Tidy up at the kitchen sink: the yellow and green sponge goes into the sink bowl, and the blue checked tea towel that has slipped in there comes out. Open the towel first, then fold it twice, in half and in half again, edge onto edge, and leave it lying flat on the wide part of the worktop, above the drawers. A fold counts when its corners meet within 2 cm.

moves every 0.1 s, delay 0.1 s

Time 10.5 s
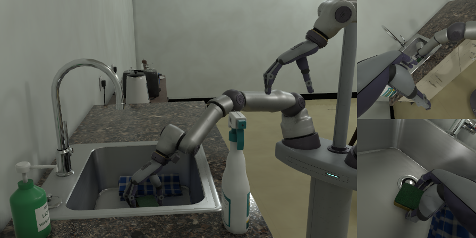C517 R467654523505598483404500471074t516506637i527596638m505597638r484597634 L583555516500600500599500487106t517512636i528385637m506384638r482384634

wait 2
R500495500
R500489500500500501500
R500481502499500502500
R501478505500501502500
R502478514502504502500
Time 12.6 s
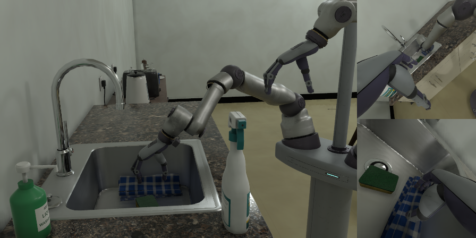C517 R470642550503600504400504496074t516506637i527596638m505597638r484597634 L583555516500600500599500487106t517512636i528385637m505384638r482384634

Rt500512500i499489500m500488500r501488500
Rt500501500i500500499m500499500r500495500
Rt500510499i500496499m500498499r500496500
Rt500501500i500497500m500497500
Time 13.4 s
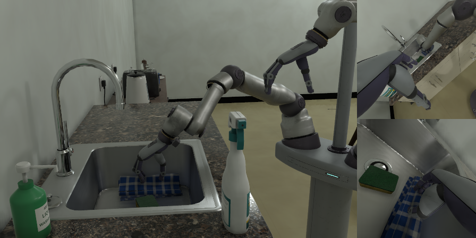C517 R470642550503600504400504496050t517519636i526586638m506586638r485584634 L583555516500600500599500487106t517512636i528385637m505384638r482384634

Rt500507499i500494499m500496500r500496500
Rt499493501i500502501m500500501r500501500
R500501500t500495501r500502500
R500506501
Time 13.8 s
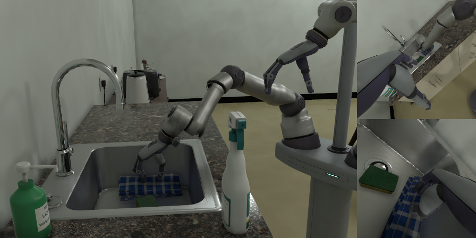C517 R470642550503600504400504496043t516523636i525581638m506583638r485582634 L583555516500600500599500487106t517512636i528385637m505384638r482384634

R500512503i500501500
R500518505
R501523505
R500524503
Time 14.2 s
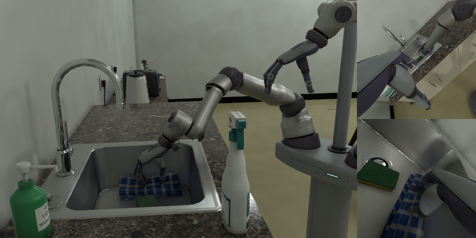C517 R471649552503600504400503496047t517520637i525583638m506584638r485584634 L583555516500600500599500487106t517512636i528385637m506384638r482384634

R500521502
R501516501
R502516501i500502500
R502515501t500499500m500501500
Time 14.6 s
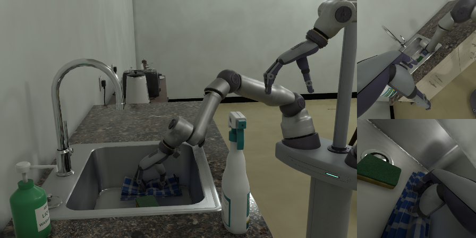C517 R470653552502600504400502496045t516520637i525580638m505583638r485583633 L583555516500600500599501487106t517512636i528385637m505384638r482384634

Ri500505500
R502514502i501506501r500503501
Rt501499500
Rt501503500i500502501m500498500r500499501
Rt501505500i500498501m500496500r500497501
Ri500497500r500496501
Rt501505500i500497500m500496500r500496500
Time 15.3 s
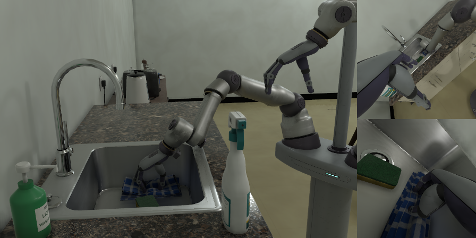C517 R470653552501600504400501496042t516521637i525578638m505581637r486580633 L583555516500600500599500487106t517512636i528385637m506384638r482384634

Rt501505500i500497500m500496500r500496500
Rt501505500r500496500
Rt501505500i500498501m500496501r500496501
Rt501506500i500497501r500496501
Rt501506500i500497501m500496501r500496500
Rt501507500i500495500m500495500r500495500
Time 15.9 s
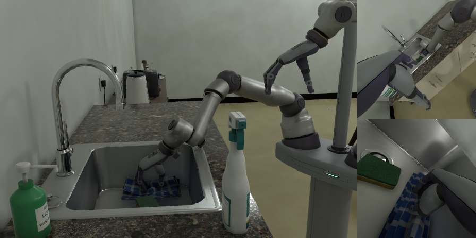C517 R470653552501600504400501496035t516524637i525574638m506576638r486574634 L583555516500600500599500487106t517512636i528385637m506384638r482384634

Rt501507500i499494500m500494500r500495500
Rt501503500i499493500m500494500r500495500
Rt501502499i499494500m500495500r500495500
Ri499493499m500494499r500495500
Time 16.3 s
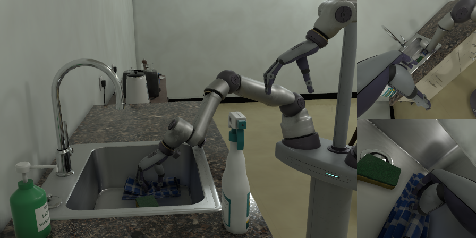C517 R469653552501600504400501496028t516526638i524569639m506571638r487569634 L583555516500600500599500487106t517512636i528385637m505384638r482384634

Ri499492499m500494499r500495500
Ri500498500m500494500r500495500
Rm500495500r500495500
Rm500495500r500495500
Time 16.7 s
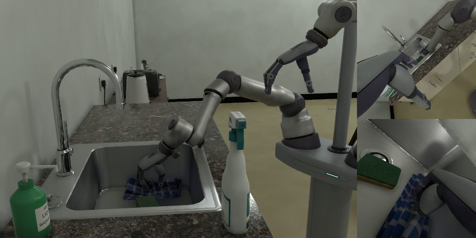C517 R469653552501600503400502496024t516525637i524564639m505566638r487565634 L583555516500600500599500487106t517512636i528385637m506384638r482384634

Rt501510498i499494498m500498499r500495500
Rt502525494i499486495m500494497
Rt504537487i498479491m500491495r500497500
Rt504535486i498480491m500490495r500494498
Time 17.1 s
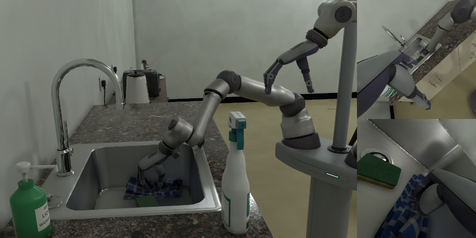C517 R470653552502600504400502496013t516532636i523560637m505563637r487560634 L583555516500600500599500487106t517512636i528385637m505384638r482384634

Rm500490496
Rt504527488i499484493r500496498
Rt504528487i499483492m500490496
Rt504529487i498482492m500489496
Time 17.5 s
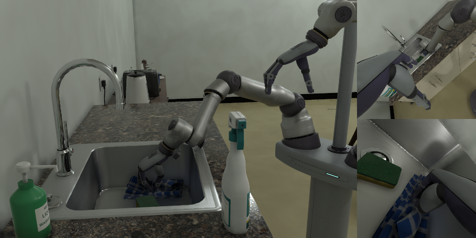C517 R470654552502600504400502496001t516540634i523555636m506560636r488555631 L583555516500600500599500487106t517512636i528385637m505384638r482384634

Rt504530487i498481492
Rm500489496
Rt504532486i498480491m500488495
R503510501i498479490m500488495
R503508501t505533485m500488495
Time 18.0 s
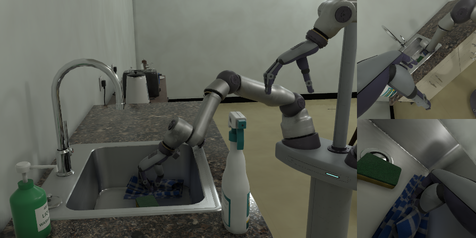C517 R470653552502600503400502496000t516539635i523554637m506558637r488554631 L583555516500600500599500487106t517512636i528385637m506384638r482384634

R503504501t505534485i498479490m500488495
R503497501t505534484
R503489500t505535484i498478489m500488494
R502480500t505536483m500488494
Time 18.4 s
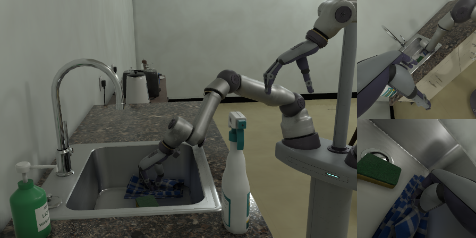C517 R470652552503600504400503496000t516539636i523553637m505556637r488554631 L583555516500600500599500487106t517512636i528385637m505384638r482384634

R503472499
R504467499i498477488
R505465499
R506465499
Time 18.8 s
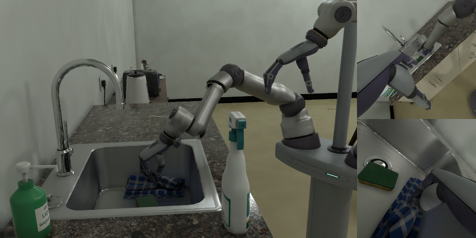C517 R472640552503600504400503496000t516540636i523553638m505555637r488554631 L583555516500600500599500487106t517512636i528385637m506384638r482384634

R505471499m500489494
R503480499
R502489500
R501495500
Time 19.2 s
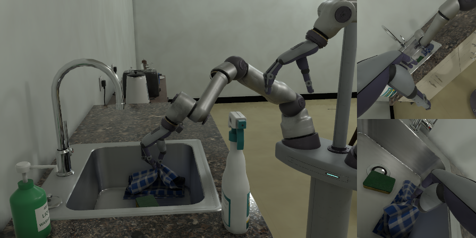C517 R474629551503600503400504496000t516540636i523553638m506555637r488554631 L583555516500600500599500487106t517512636i528385637m506384638r482384634

hold
hold
hold
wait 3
R500492501
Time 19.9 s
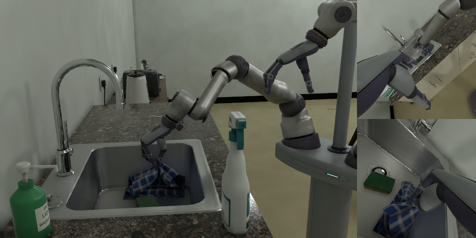C517 R474628551503600504400504496000t516540636i523553638m505555637r488554631 L583555516500600500599500487106t517512636i528385637m505384638r482384634

R501483501
R503470501499500501500m500489494
R504462503
R505459510499500501500
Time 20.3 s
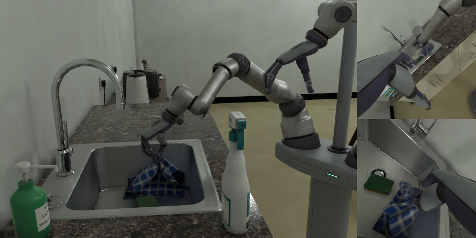C517 R475619552503600503400503496000t516540636i523553638m505554637r488554631 L583555516500600500599500487106t517512636i528385637m506384638r482384634

R507463517
R509474530499500501500
R510485542
R512492550499500500500
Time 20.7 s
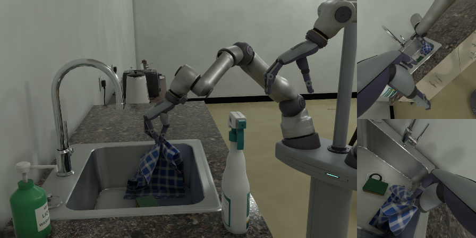C517 R478605562501600501400501496000t516540636i523553638m505554637r488554631 L583555516500600500599500486106t517512636i528385637m506384638r482384634

R513495552
R512498554499500499500
R510502554499500497500
R510503555500501496500
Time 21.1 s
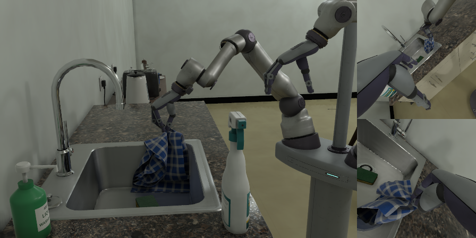C517 R484604584501600500400501496000t516540636i523553638m506554637r488554631 L583555516500600500599500487106t517512636i528385637m506384638r482384634

R510504553501500495500
R509505553501500495500
R509505553500500495500
R509504553500500496500
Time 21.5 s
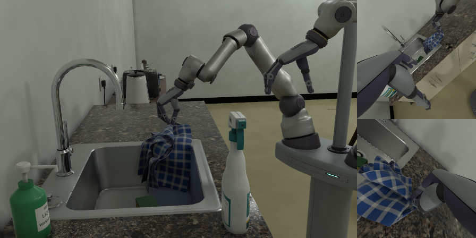C517 R488605605507600500400507496000t516540636i523553638m506554637r488554631 L583555516500600500599501487106t517512636i528385637m506384638r482384634

R508504553501500496500
R506504554
R505504554501500498500
R504503555
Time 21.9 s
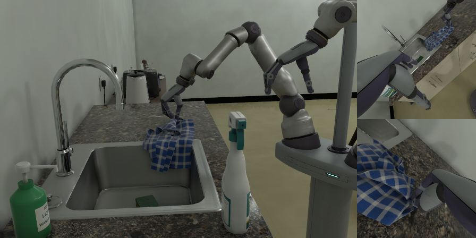C517 R491607628512599500401512496000t516540636i523554638m506554637r488554631 L583555516500600500599501487106t517512636i528385637m506384638r482384634

R503503554500500499500
R504503554500500499500
R503503554500500499500
R503503553
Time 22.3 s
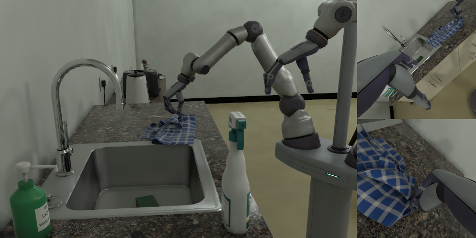C517 R493609652514599500401514496000t516540636i523554638m505554637r488554631 L583555516500600500599501487106t517512636i528385637m505384638r482384634

R503503548501500499500
R503502536
R502502523501500499500
R501501511
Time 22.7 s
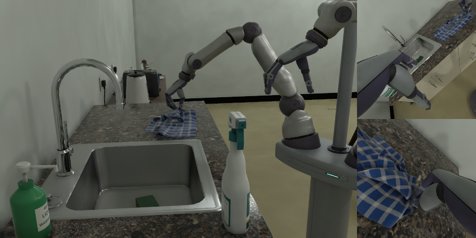C517 R495610672515599500401515497000t516540636i523554638m505554637r488554631 L583555516500600500599501487106t517512636i528385637m505384638r482384634

hold
hold
R500500500
Rt504535485i498478489
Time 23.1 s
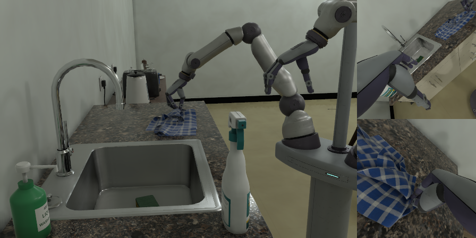C517 R495610675515599501401516497000t516540636i523554638m505554637r488554631 L583555516500600500599500487106t517512636i528385637m505384638r482384634

Rt503523491i499490495m500500498r499508502
Rt501498499i501512501m500512500r499517503
Rt500478501i503529501m500532502r498528502
Rt500473502i503530500m500528501
Rt500479501i502520499r499513500
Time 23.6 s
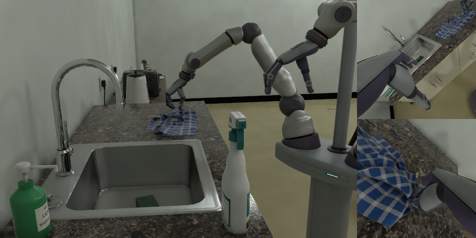C517 R495610675516599501401516497014t517537636i524566639m505568638r486571634 L583555516500600500599500487106t517512636i528385637m505384638r482384634

Rt500492500r499506500
Rt500499500i500501500
hold
hold
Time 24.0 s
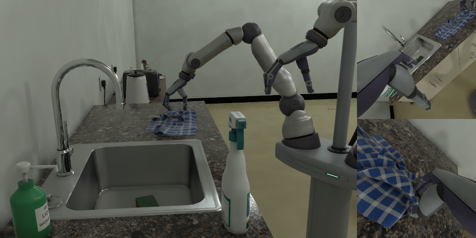C517 R495610675516599501401516497052t517517637i526586638m506586638r485586634 L583555516500600500599500487106t517512636i528385637m505384638r482384634

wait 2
R500494500 L494503503t500495501i499505501m500506500r501506500
R500488500 L486508506t500489501i499511501m500511500r501511500
R500480499500499500500 L476514512t500489501i499513500m500512500r501512500
R500475495500497500500 L467520516t500488500i499511500m500512500r501512500
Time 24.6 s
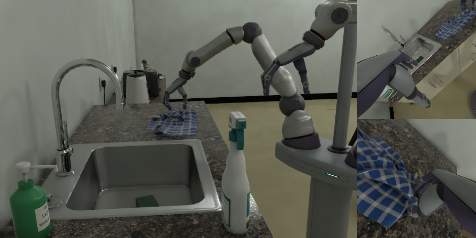C517 R496606675515599501401515497052t517517637i526586638m505586638r485586634 L579557518500600500599500487095t517504637i528393639m505392638r483392634

R501478487499493501500 L461523519t500489500i499510500m500512500r501512500
R503486479498490501500 L459524520t500489500i499511500m500512500r501512500
R504494471498486502500 L458525521t500489500i499510500m500512500r501512500
R505501466498483502500 L458525521t500491500i499509500m500505500r500505500
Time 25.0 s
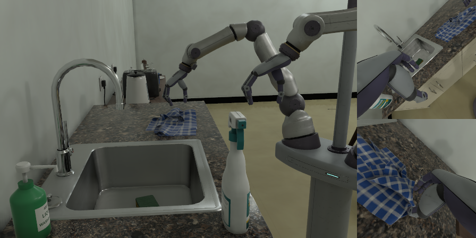C517 R496599669514599501402514488052t517517637i526586638m506586638r485586634 L564566526500600500599500486070t517492637i526406638m506406638r484405634

R506503463498482502500 L458525521t500498500i500505500m500505500r500505500
R505503463498482502500 L459524521t500498500
R505503463497482502500 L459524520t500498500i500503500r500502500
R506504463497483502500 L461523519t500487498i499509499m500504499
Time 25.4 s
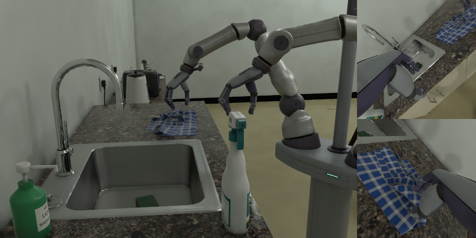C517 R498599652510599502409510459052t517517637i526586638m505586638r485586634 L544578536500600500599500486054t517485637i526414638m506414638r485414634

R506504463497483502500 L469519515t500499500i500501500m500501500
R505504464497482502500 L479513511t500502500i500497500m500499500
R505503464497482503500 L489506506
R505503463497482503500 L496502502
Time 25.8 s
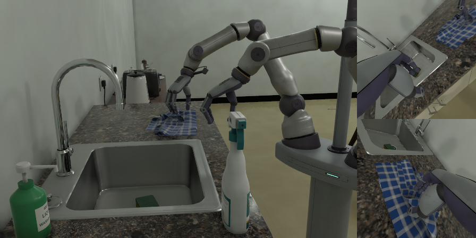C517 R500601638507600501421506439052t517517637i526586638m505586638r485586634 L532585542500600500599500487048t517481637i525417638m505415638r485414634

R506503464498482502500
R505504464498482502500
R505503464497483502500
R505503464497483502500 L500500500
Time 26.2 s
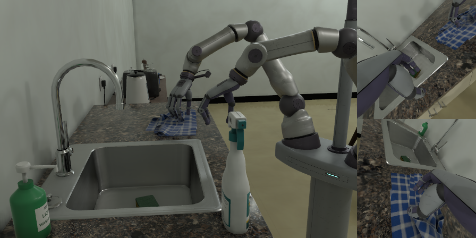C517 R502602622502600500441501420052t517517637i526586638m506586638r485586634 L531585542500600500599500486052t517483637i526415638m505414638r485414634

R505503466498483502500
R505503468498484502500
R504502476498488501500
R502502485498493501500
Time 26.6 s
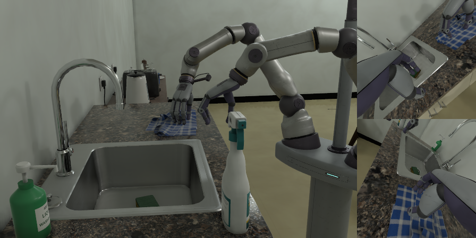C517 R504604607499600497463497407052t517517637i526586638m506586638r485586634 L531585542500600500599500486052t517483637i526415638m505414638r485414634

R501500493499497501500
R501500498
R500500500
hold
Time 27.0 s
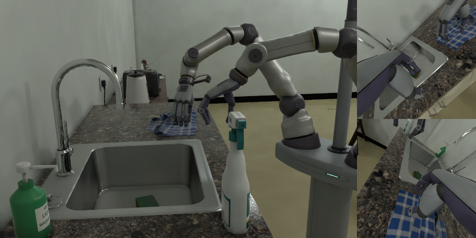C517 R504604602498600496469496405052t517517637i526586638m505586638r485586634 L531585542500600500599500486052t517483637i526415638m505414638r485414634

R500501500
R501506501
R502512501501500499500
R503518501
R503520500501500500500
